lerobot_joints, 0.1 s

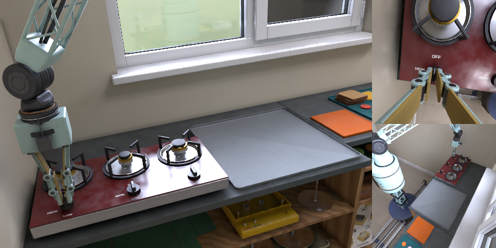R joints 25 69 74 0 38 65, 884 -401 870, 0 0 -100, -100 0 0, 10. Torso joints 333. Base. Camera 749 416 1409, -25 -87 -43, -95 31 -7
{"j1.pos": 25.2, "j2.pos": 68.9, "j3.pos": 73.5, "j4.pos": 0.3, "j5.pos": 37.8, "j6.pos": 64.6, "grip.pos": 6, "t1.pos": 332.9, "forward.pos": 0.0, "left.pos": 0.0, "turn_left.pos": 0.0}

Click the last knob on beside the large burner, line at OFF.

{"j1.pos": 25.1, "j2.pos": 69.2, "j3.pos": 73.8, "j4.pos": -0.1, "j5.pos": 36.8, "j6.pos": 65.1, "grip.pos": 0, "t1.pos": 332.9, "forward.pos": 0.1, "left.pos": 0.0, "turn_left.pos": 0.0}
